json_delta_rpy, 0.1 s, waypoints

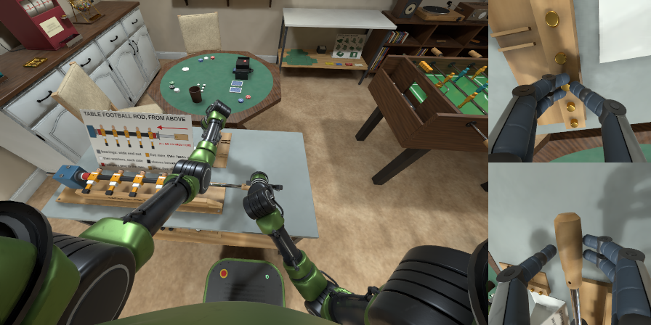R 446 -30 873, 35 -1 -94, -94 2 -35, 36, tips 0 -27 146, 12 26 146, -12 26 146. L 739 217 820, 0 0 -100, 28 96 0, 1, tips 0 8 146, 12 -9 146, -12 -11 147. Base. Camera 106 5 1543, 57 4 -82, 6 -100 0

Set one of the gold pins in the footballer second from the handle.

{"right": {"position": {"x": -3.7, "y": 1.3, "z": 16.2}, "rotation": {"roll": 0.2, "pitch": -0.1, "yaw": 0.1}, "grip": 0.28, "thumb": {"thumb_x": 0.0, "thumb_y": 0.6, "thumb_z": 0.0}, "index": {"index_x": 0.0, "index_y": 1.0, "index_z": 0.0}, "middle": {"middle_x": 0.0, "middle_y": 0.6, "middle_z": 0.0}}, "left": {"position": {"x": -0.2, "y": 0.0, "z": 11.5}, "rotation": {"roll": 0.0, "pitch": -0.1, "yaw": 0.5}, "grip": 0.00, "thumb": {"thumb_x": 0.0, "thumb_y": -7.5, "thumb_z": -3.3}, "index": {"index_x": 0.0, "index_y": 4.5, "index_z": -2.1}, "middle": {"middle_x": 0.0, "middle_y": 7.6, "middle_z": -2.8}}, "base": {"forward": 0.2, "left": 0.2, "turn_left": 0.0}}
